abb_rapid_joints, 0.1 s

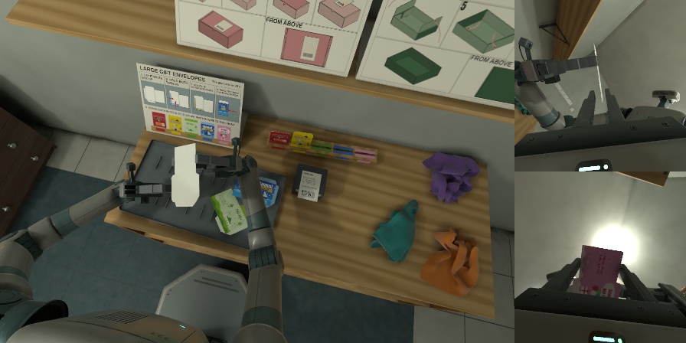R joints 30 -1 -29 65 -28 93 -18, 529 67 372, -36 56 75, -2 80 -61, 94. L joints 15 43 -47 98 1 67 123, 451 123 304, 3 -79 61, -36 56 74, 24. Torso joints 820. Base. Camera 260 -195 1131, 35 7 -93, 23 -97 1
T_ROB_R: MoveAbsJ [30.4,-0.5,-28.8,65.0,-27.7,92.7,-18.0], vmax, fine, tool0;
T_ROB_R: g_MoveTo 94.3;
T_ROB_L: MoveAbsJ [14.8,43.0,-46.6,97.6,0.6,67.5,122.8], vmax, fine, tool0;
T_ROB_L: g_MoveTo 24.0;
Set_torso [820.2];
Set_base [0.0,0.0,0.0];

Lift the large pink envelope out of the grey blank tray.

T_ROB_R: MoveAbsJ [30.4,-0.5,-28.8,65.0,-27.8,92.7,-18.0], vmax, fine, tool0;
T_ROB_R: g_MoveTo 91.9;
T_ROB_L: MoveAbsJ [15.3,42.2,-46.9,100.5,0.6,63.5,122.8], vmax, fine, tool0;
Set_base [0.0,-0.2,0.0];
